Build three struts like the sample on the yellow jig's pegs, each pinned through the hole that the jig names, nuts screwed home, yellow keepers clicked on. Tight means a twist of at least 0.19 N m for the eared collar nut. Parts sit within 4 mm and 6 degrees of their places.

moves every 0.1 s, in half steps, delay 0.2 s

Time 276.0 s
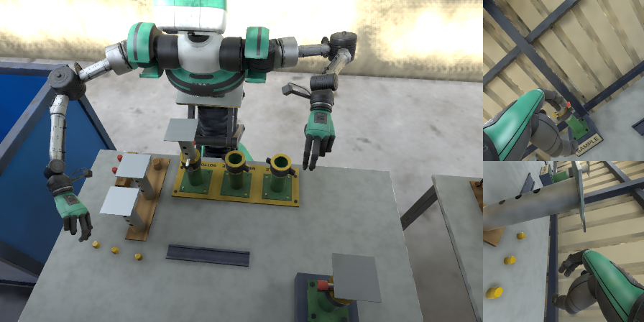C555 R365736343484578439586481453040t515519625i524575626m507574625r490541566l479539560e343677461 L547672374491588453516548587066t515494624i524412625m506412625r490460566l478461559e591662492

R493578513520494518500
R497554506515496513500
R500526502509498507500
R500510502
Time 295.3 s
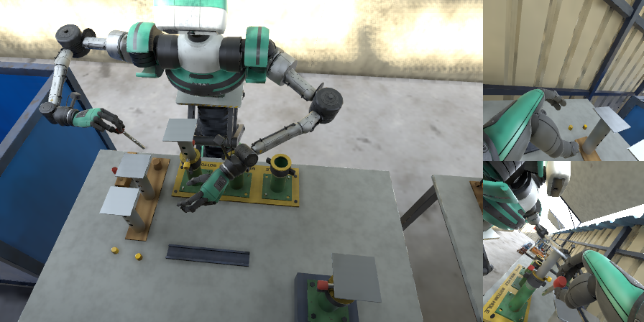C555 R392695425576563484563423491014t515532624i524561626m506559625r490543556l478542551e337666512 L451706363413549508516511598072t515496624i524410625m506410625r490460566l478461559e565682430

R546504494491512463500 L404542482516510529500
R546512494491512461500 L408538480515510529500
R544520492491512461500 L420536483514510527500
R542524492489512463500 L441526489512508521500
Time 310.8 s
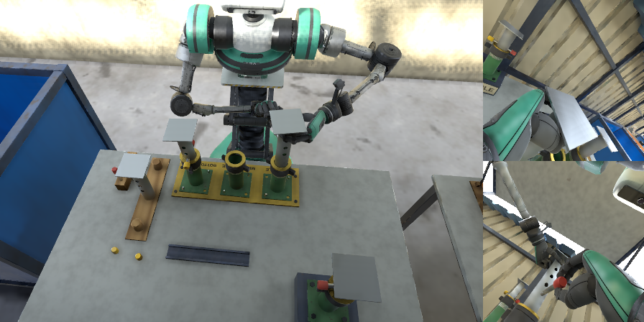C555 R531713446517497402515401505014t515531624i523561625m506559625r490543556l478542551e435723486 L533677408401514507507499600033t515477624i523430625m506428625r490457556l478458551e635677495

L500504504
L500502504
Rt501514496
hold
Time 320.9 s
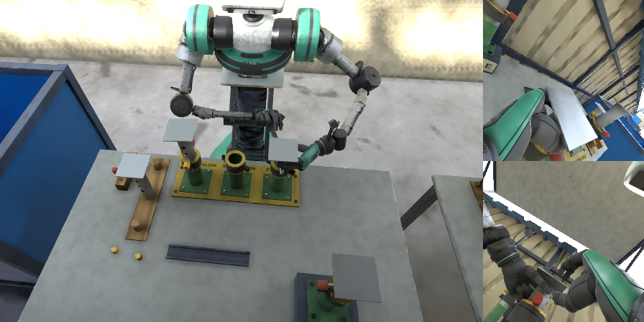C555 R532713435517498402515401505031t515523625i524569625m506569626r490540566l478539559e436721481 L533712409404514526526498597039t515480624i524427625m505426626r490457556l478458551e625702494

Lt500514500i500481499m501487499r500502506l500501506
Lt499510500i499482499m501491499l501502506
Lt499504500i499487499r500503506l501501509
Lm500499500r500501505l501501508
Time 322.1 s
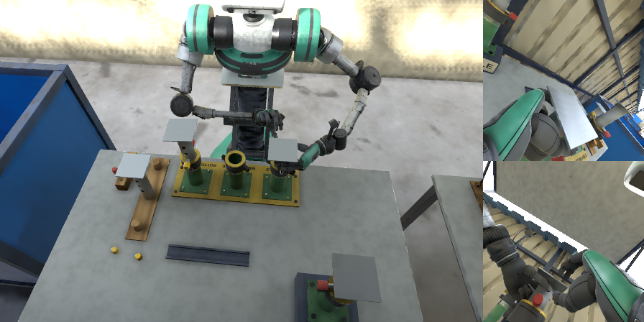C555 R532713435517498402515401505031t515523625i524569625m506569626r490540566l478539559e436721481 L533712409404515525525498597066t515494624i523413626m506412625r490460566l478461561e625702495

R479492542 L547490486r500500501e510486503
R452480544 L571486480r500500499e512480503
R423466533 L575486463t500494500i500504500m500506500r500500499
R405454514e405456514 L565492438t500488500i500510500m500511500
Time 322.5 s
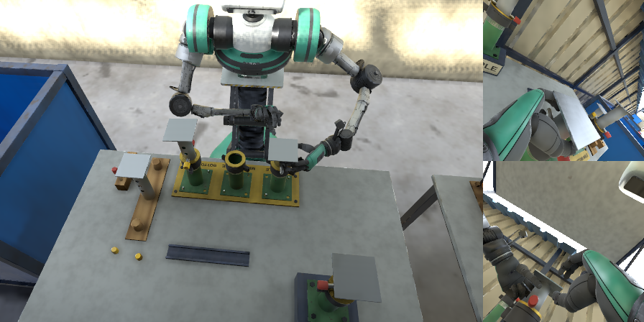C555 R528712442517498402515401505031t515523625i524569625m506569626r490540566l478539559e432721484 L542711407404514525525498597066t515494624i523413626m506412625r490459567l478461560e627700495

R396450499e399444515 L551500415t500488500i500511500m500512500
R393448487e397432521 L543506398t500499500i501500500m500501500
R398452485501496494500e402428530 L537512390t501490499i500504499m500505499r500500498l501500499
R410456486505488488500e413426538 L529516389t500501500i500503500m500502500r500500499l501500500
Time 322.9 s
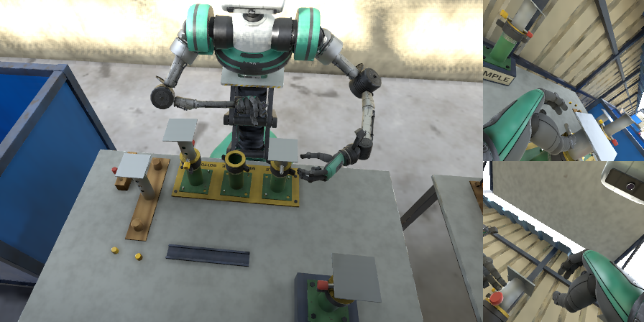C555 R508702443518498402515401505031t515523625i524569625m506569626r490540566l478539559e412710488 L553711391404514526526498597046t515483624i523422626m506423625r490459566l478461560e621702485

R427464486508480481500e425430541 L518520402497500494500t500497500m500504500
R443472487512474477500e437436541 L507520417495500484500t500491499i500505500m500505500l500499500
R449476488514470477500e447436543 L499516438490502475500t502476495i499511498m500511497r500500497l500500498
R451478490516470477500 L496510456487504467500t500501500i501500500m500499500r500500501l500500501
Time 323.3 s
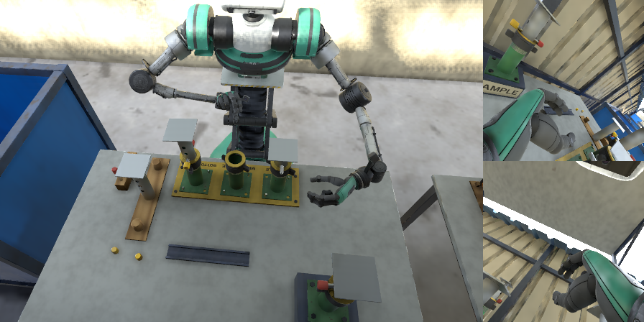C555 R493695440530501405504400500031t515523625i524569625m506569626r490540566l478539559e396696496 L558714371405518527527498596039t515480624i523425626m506426625r490460566l479461559e606700465

R447476488516470479500 L493506468485506463500i500497500m500496501l500500501
R443474487518470480500 L492506473485506461500i501494501r500500502
R439470485519468484500 L490508473485506461500
R434468484521468486500 L487510471485508463500
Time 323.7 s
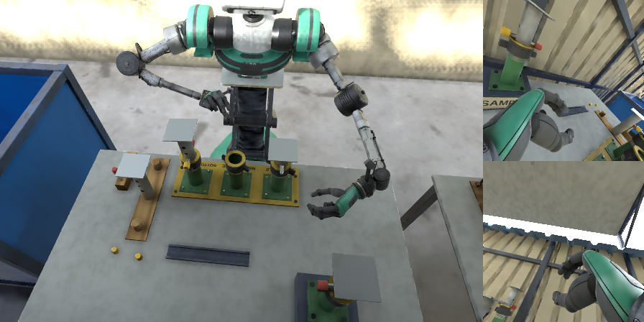C555 R483690438550506414490401487031t515523625i524569625m506569626r490540566l478539559e386682507 L557717364414542528531501595038t515479624i524426625m506426625r490460566l479461560e600692456

R428466482523470492500 L484510471485508463500
R424464478524472496500 L480512474485508463500
R420462479526476502500 L478512476483510463500
R416462477529482506500 L478514478483510463500
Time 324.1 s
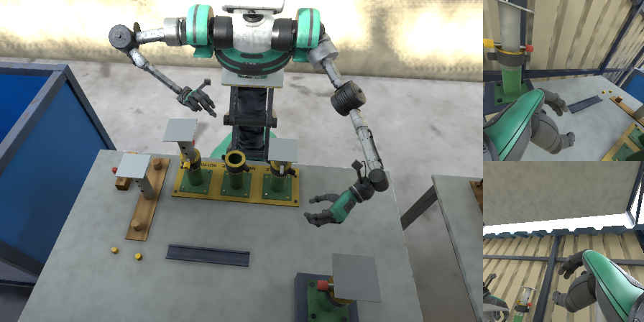C555 R469684435568515428489405470031t515523625i524569625m506569626r490540566l478539559e382668527 L554721358429565527537502593040t515481624i524426626m506426625r490460566l478461560e594686450

R414460477529488514500 L476514478485510465500
R414458477530496520500 L476514482485508467500
R420460477528504524500 L477512484488508473500
R426464480528510526500 L481512490490508477500
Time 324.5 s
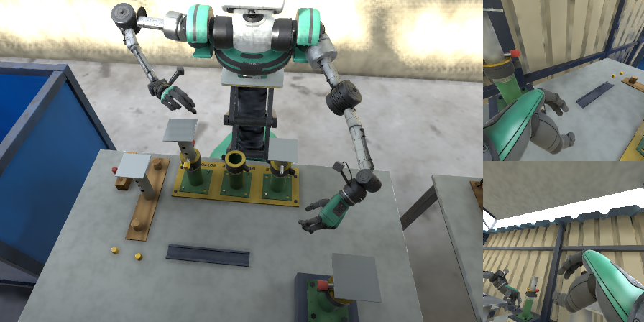C555 R452677431572534439500413451031t515523625i524570625m506569626r490540566l478539559e385658543 L550724354449583523544502590040t515481624i524426626m506426625r490460566l478461560e588682447

R434468482526514528500 L485508493493506485500
R440472483524518528500
R448476484522522528500
R453478486520524526500
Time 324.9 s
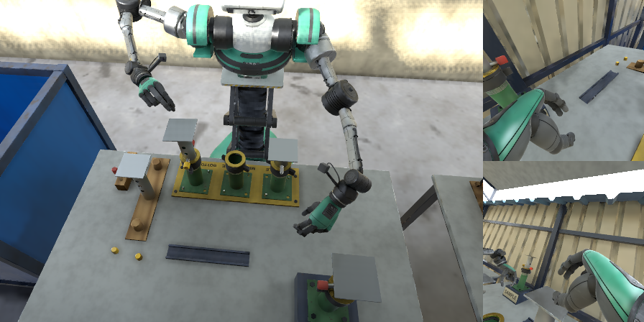C555 R438671427557558442510425435031t515523625i524570625m506569626r490540566l478539559e389647549 L547726352460589520548502588040t515481624i524426626m506426625r490460566l478461560e585681446

R457480488518524527500
R459482487518524527500
R461484489518526525500
R463486489518528525500
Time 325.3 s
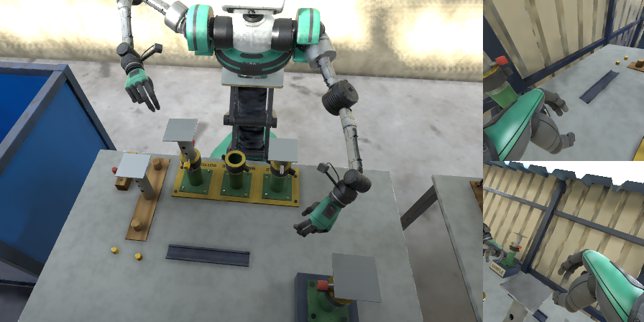C555 R428668424535575444512437424031t515523625i524570625m506569626r490540566l478539559e397630550 L548726352460589520548502588040t515481624i524426626m506426625r490460566l478461560e585681446

R467490489516528525500 L500500500
R469492489516528525500
R459498487514526521500
R443508485509518513500
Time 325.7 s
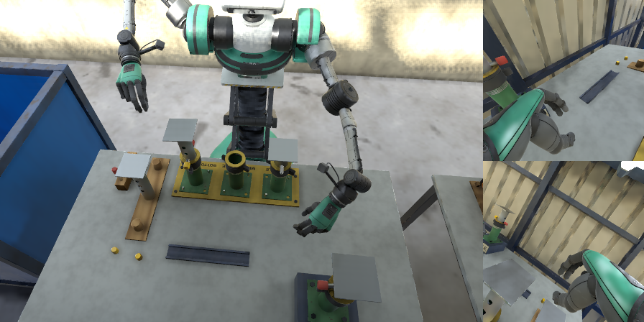C555 R420666422511585449506448415031t515523625i524570625m506569626r490540566l478539559e409613547 L548726352459589520548502588040t515481624i524426626m506426625r490460566l478461560e585681446

R441522485505510508500
R457534490
R480532496
hold
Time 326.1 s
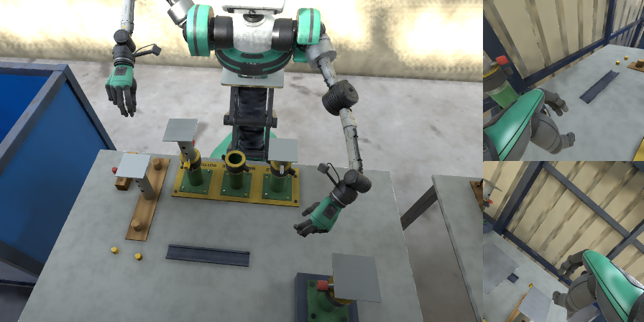C555 R410670419501588452502452412031t515523625i524570625m506569626r490540566l478539559e410610542 L548726352459589520548502588040t515481624i524426626m506426625r490460566l478461560e585681446

R500504502
R502498502
hold
hold
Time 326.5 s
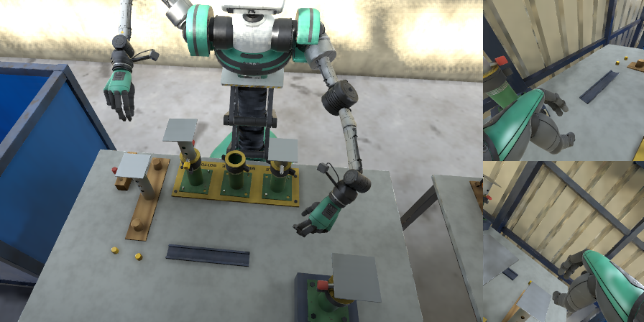C555 R409672419501588452502452412031t515523625i524570625m506569626r490540566l478539559e407612542 L548726352459589520548502588040t515481624i524426626m506426625r490460566l478461560e585681446

hold
R500500500
R500500498
hold
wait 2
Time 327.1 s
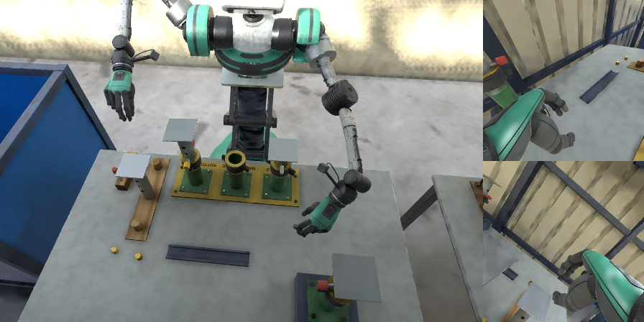C555 R409672419501588452502452412031t515523625i524570625m506569626r490540566l478539559e407612542 L548726352459589520548502588040t515481624i524426626m506426625r490460566l478461560e585681446

hold
B504497495
B510492487
B517485478
B524479470
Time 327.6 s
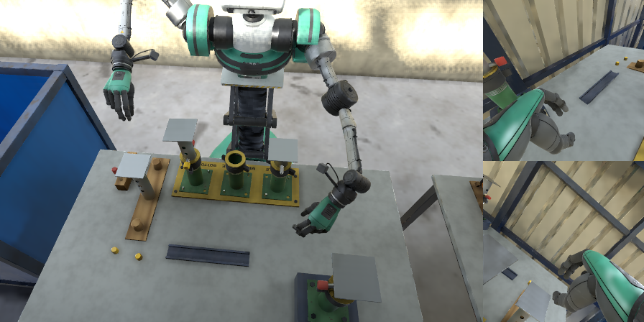C555 R406671420500588452500452412031t515523625i524570625m506569626r490540566l478539559e406612542 L544726350459589520549502587040t515481624i524426626m506426625r490460566l478461560e582681443

B530474462
B534471456
B536468452
B537466451
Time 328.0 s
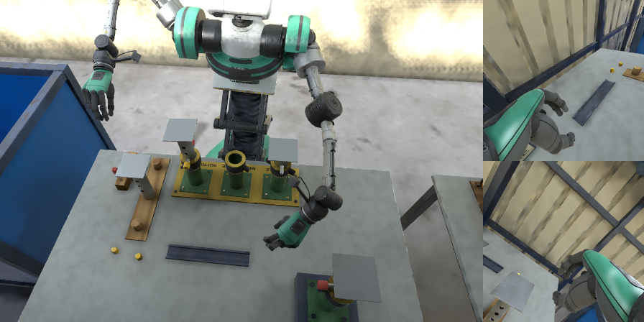C555 R384672420495588452492452413031t515523625i524570625m506569626r490540566l478539559e396612542 L514726337462589525557502582040t515481624i524426626m506426625r490460566l478461560e562681426

B537467451
B536469453
R501498502 B532472458
B527476465
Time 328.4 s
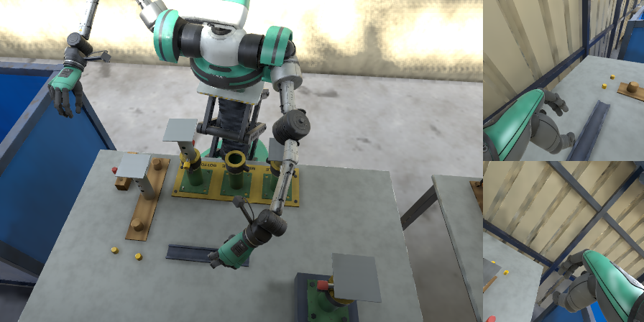C555 R355672425489588454480452415031t515523625i524570625m506569626r490540566l478539559e384612544 L472726326466589530568502573040t515481624i524426626m506426625r490460566l478461560e532681407

B521482473
B515488481
B507494491
hold
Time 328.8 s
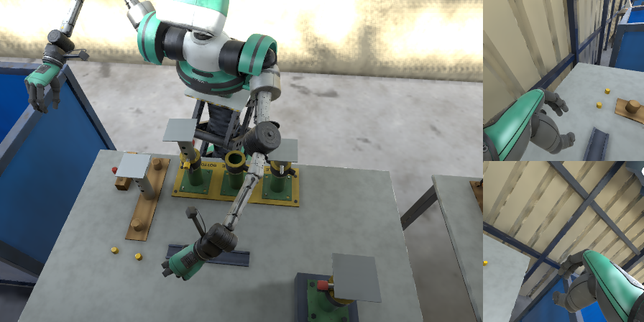C555 R337672430486588455473452416031t515523625i524570625m506569626r490540566l478539559e377612547 L447726321469589532574501568040t515481624i524426626m506426625r490460566l478461560e513681398

hold
hold
hold
hold
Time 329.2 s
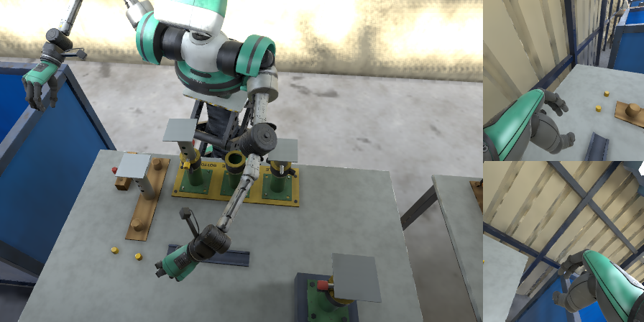C555 R338672431485588455473452417031t515523625i524570625m506569626r490540566l478539559e376612547 L446726321468589532574502567040t515481624i524426626m506426625r490460566l478461560e512681397

L491502500494502496500
L482506499488504492500
L465514500481508487500
L450520501476512485500
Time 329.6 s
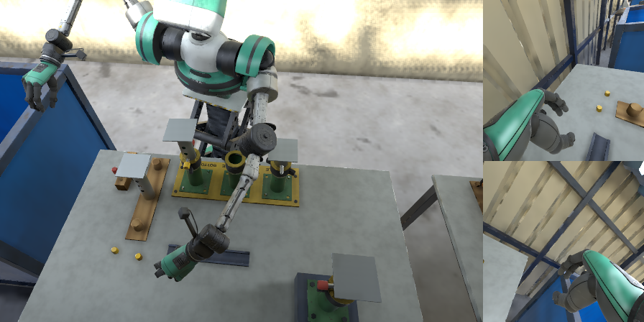C555 R337672430485588455473452417031t515523625i524570625m506569626r490540566l478539559e376612547 L445727321471591529575502566040t515481624i524426626m506426625r490460566l478461560e512681397

L441526505469514481500
L438530508467512480500
L438532513467512480500
L439534516467512480500
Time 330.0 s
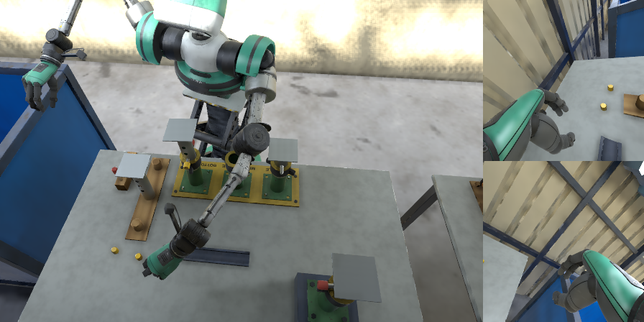C555 R337672430485588455472452417031t515523625i524570625m506569626r490540566l478539559e376612547 L434732321485598513581505559040t515481624i524426626m506426625r490460566l478461560e507682398

L440534523467514480500
L442536526467514480500
L443538530467512480500
L447538533467512480500
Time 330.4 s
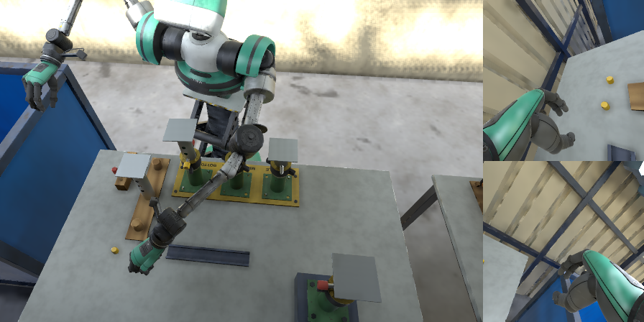C555 R337672430485588455473452417031t515523625i524570625m506569626r490540566l478539559e376612547 L423739324499600491587506550040t515481624i524426626m506426625r490460566l478461560e502685400

L449538538469514479500e481506506
L452538539469514479500e477504508
L455536542469512479500
L460534542470510483500
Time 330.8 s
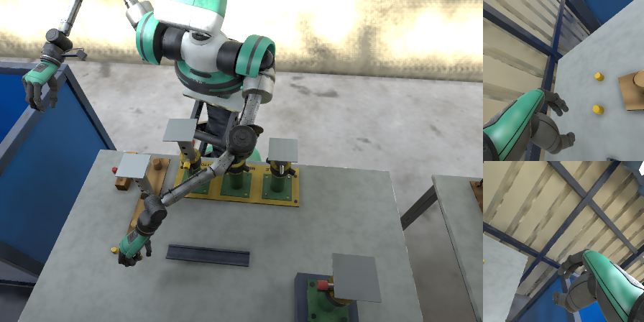C555 R337672430485588455473452417031t515523625i524570625m506569626r490540566l478539559e376612547 L413747330511594468591503541040t515481624i524426626m506426625r490460566l478461560e498686401

L469530538479508487500
L476524530
L487514519
L495508509
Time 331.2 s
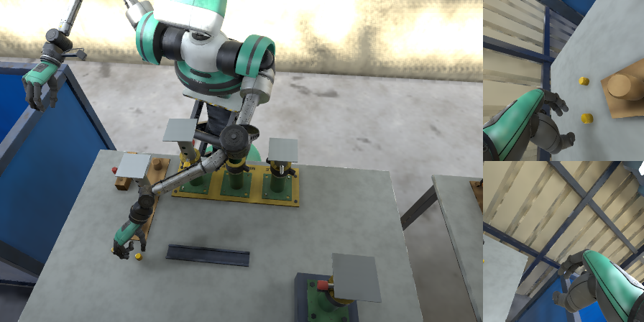C555 R337672430485588455473452417031t515523625i524570625m506569626r490540566l478539559e376612547 L406753338517587454594500535040t515481624i524426626m506426625r490460566l478461560e494689404

hold
hold
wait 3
L499498498
hold
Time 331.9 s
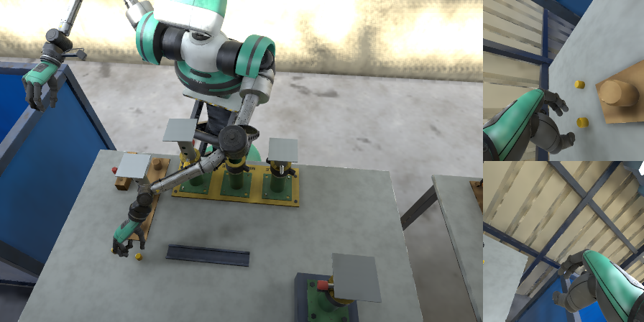C555 R337672430485588455473452417031t515523625i524570625m506569626r490540566l478539559e376612547 L405754339517587454594500535040t515481624i524426626m506426625r490460566l478461560e494690404

hold
hold
L503516497
L506532493
L506544493
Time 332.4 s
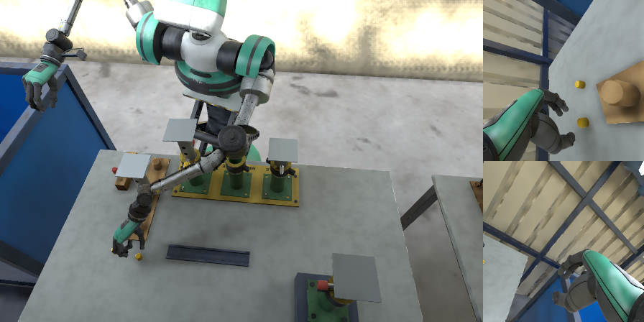C555 R337672430485588455473452417031t515523625i524570625m506569626r490540566l478539559e376612547 L405754338517587454594500535040t515481624i524426626m506426625r490460566l478461560e493690404

L502542495
L501540497
L500532500497500499500
L503520501
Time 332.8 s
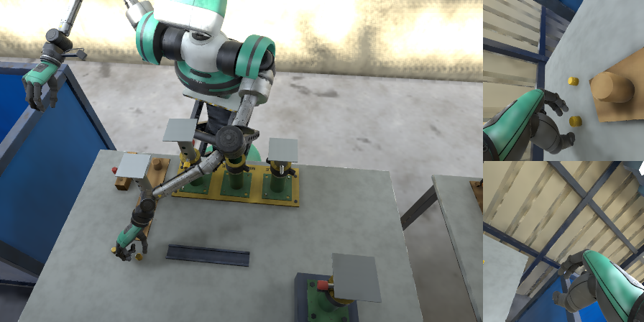C555 R337672430485588455473452417031t515523625i524570625m506569626r490540566l478539559e376612547 L406763337517587454594500535040t515481624i524426626m506426625r490460566l478461560e489693407

hold
hold
Lt500497500i500503500m500503500
Lt500495500i500505500m500505500
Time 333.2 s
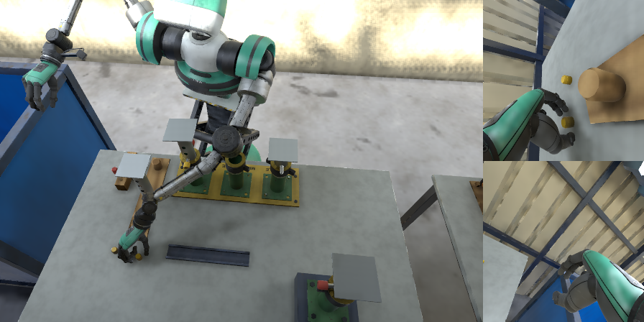C555 R337672430485588455473452417031t515523625i524570625m506569626r490540566l478539559e376612547 L406766337517587453594500535040t515481624i524426625m506426625r490460566l478461560e489694408

Li500505500m500505500
Lt500496500i500505500m500505500
Lt500497500i500505500m500505500
Lt500497500i500506500m500505500
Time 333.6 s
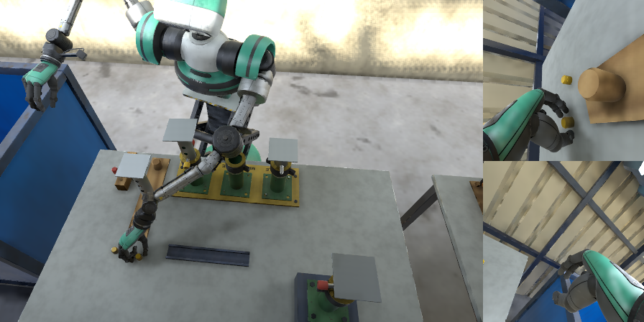C555 R337672430485588455473452417031t515523625i524570625m506569626r490540566l478539559e376612547 L406766337517587453594500535031t515476624i523429626m506431625r490460566l478461560e489694408

Lt500497500i500506500m500505500
Lt500497500i500506500m500505500
Lt500496500i501506500m500505500
Lt500496500i501506500m500505500
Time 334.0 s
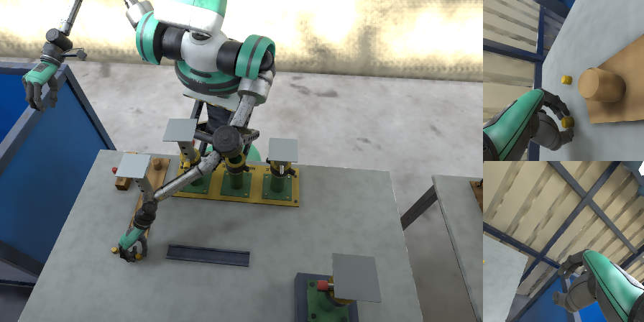C555 R337672430485588455473452417031t515523625i524570625m506569626r490540566l478539559e376612547 L406766337517587453594500535021t515473624i523435626m506437625r490460566l478461560e489694408

L502502499t500501500i500507499m500501499
Li500507499m500500499
Lt500498499i500502499m500502499
Lt501489498i500503499m500505499r500500499l500500499
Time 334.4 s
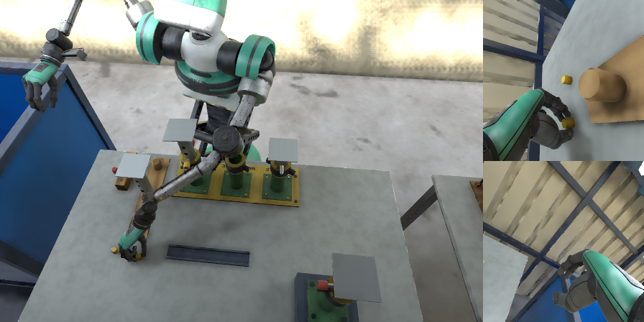C555 R337672430485588455473452417031t515523625i524570625m506569626r490540566l478539559e376612547 L406766337517587453594500535018t515473625i524441626m506439625r490460566l478461560e488694408

Lt502482495i499505498m500508497r500500497l501500497
Lt502480495i498507498m500509497
Li498508497r500500497
Lm499509496r500500497l501500498
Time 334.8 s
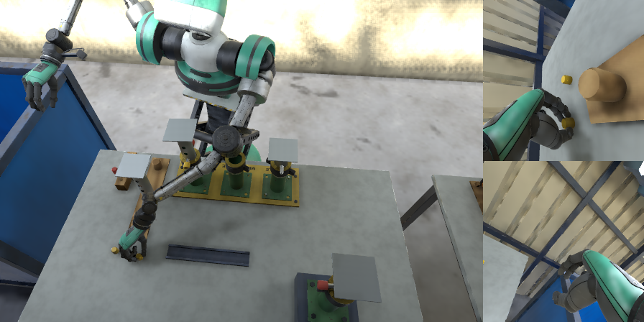C555 R337672430485588455473452417031t515523625i524570625m506569626r490540566l478539559e376612547 L406766337517587453594500535015t516470624i524441625m507441625r490460564l479461557e488694408

Lt501483495l501500498
Lr500500497l500500498
Lr500500497l500500498
hold
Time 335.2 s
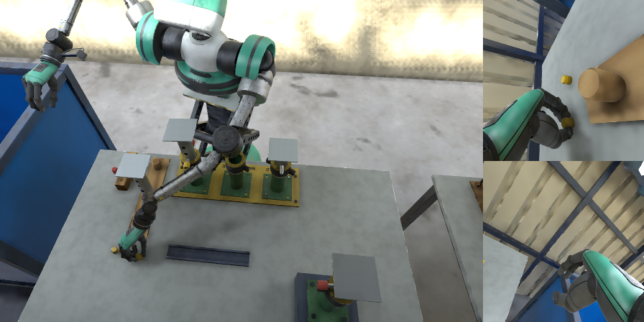C555 R337672430485588455473452417031t515523625i524570625m506569626r490540566l478539559e376612547 L406766337518587453594500535014t515470624i523441625m506441625r490460561l479461555e488694408

L502492499r500499497l500499498
L502476499503500501500
L505450498508502503500t501485495i499506498m500508496l500499498
L510426498520508504500t500488497i500505499m500507497r500499498
L520408495528512505500t500487496l500499499e540454467
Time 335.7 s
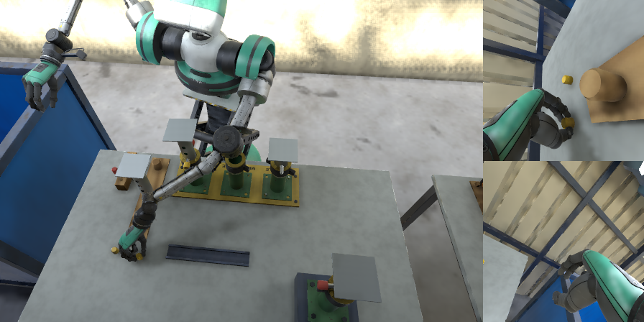C555 R337672430485588455473452417031t515523625i524570625m506569626r490540566l478539559e376612547 L406763337517587454594500535014t516470624i523441625m506441625r490459558l479460553e491693406

L529396496536514506500t500485496i499507498m500508497r499499499l500499499
L539394498538514507500t501483495m500509496r499498499
L545394504539514509500i498507497
L552396509539516509500
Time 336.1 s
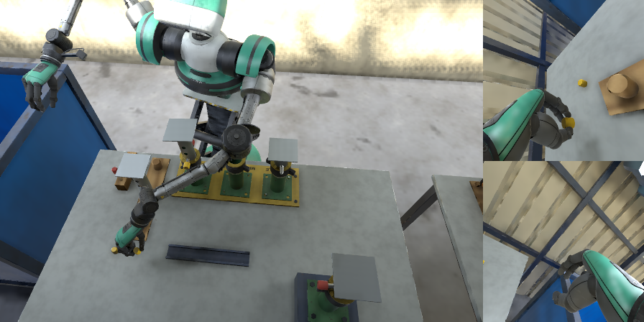C555 R337672430485588455473452417031t515523625i524570625m506569626r490540566l478539559e376612547 L410745337511595471596497527014t515470624i524441626m506441625r490458556l478459551e500684400

L561402514541516508500
L568410520540514506500
L574418524540514506500
L581428529540514506500
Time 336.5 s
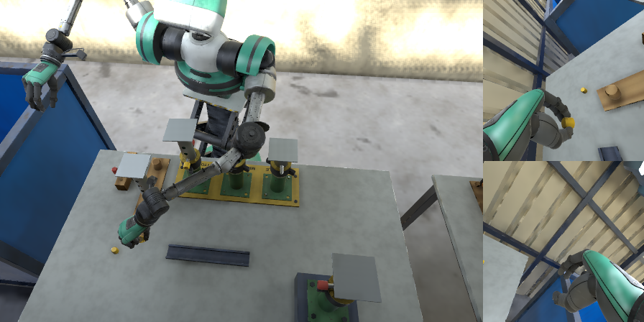C555 R337672430485588455473452417031t515523625i524570625m506569626r490540566l478539559e376612547 L421726340504600496599497517014t515470624i524441625m507441625r490457556l478458551e508679397

L583438533540512506500e548482494
L576454534535510504500e545488497
L559468528526508504500
L538484520517506503500m499510495
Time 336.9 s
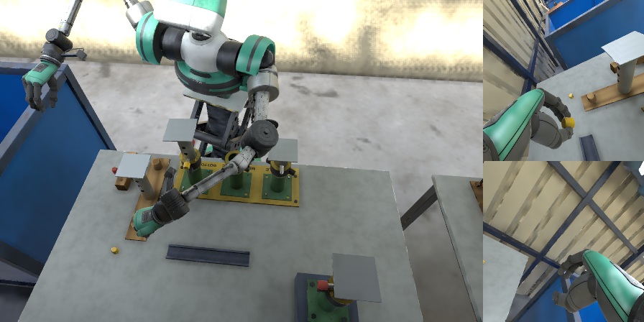C555 R337672430485588455473452417031t515523625i524570625m506569626r490540566l478539559e376612547 L436712346500598521600498508014t515470624i524441625m507441625r490457556l478458551e518676396

L517494510
L503498503504502498500t501485496i499505499m499509496
Lt500488497i499504499m499507497
L500500500502500499500
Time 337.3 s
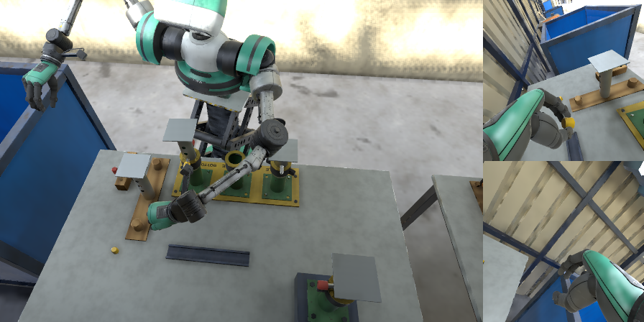C555 R337672430485588455473452417031t515523625i524570625m506569626r490540566l478539559e376612547 L443709350499595530600500504014t515470624i524441625m507441625r490457556l478458551e520676396

hold
hold
B498506500
B494516501
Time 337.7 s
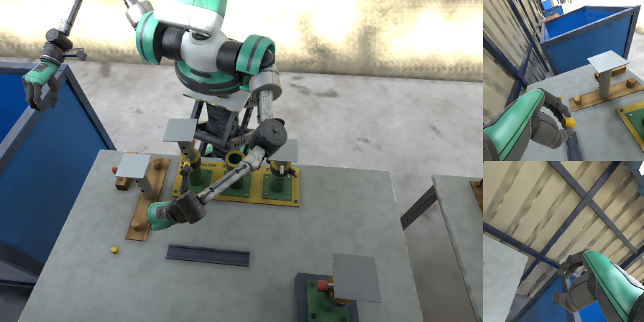C555 R337672430485588455473452417031t515523625i524570625m506569626r490540566l478539559e376612547 L443709350500595531600499504015t515471624i524441626m506441625r490457556l478458551e520676396

B490527501
B487536502
B484544502
B482548503
